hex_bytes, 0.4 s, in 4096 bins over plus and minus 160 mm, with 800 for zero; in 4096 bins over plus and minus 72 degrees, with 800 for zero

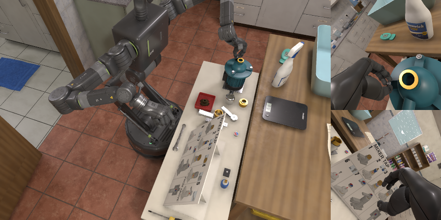R -39 904 544, 26 88 -39, 94 -32 -11, 35, tips 15 22 125, 24 72 126, 6 72 125, -10 40 66, -21 39 60. L 379 1002 1065, 0 100 0, -90 0 -44, 5, tips 16 -35 124, 24 -56 125, 7 -55 125, -10 -41 59, -22 -40 54. Base. Camera 1976, -3 82 57, 100 4 0

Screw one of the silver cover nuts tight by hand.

80B8067F7800800800A118008008008008008008008008008008008008008008007EF7F58047FE7FCD1BFFF800800800800800800800800800800800800800800800800800800
